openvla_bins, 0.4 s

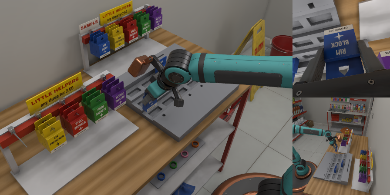R 19 -1 1063, -36 41 84, -69 48 -54, 57. Camera 854, 2 -74 -68

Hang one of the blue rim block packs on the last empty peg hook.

80 153 77 127 128 128 127
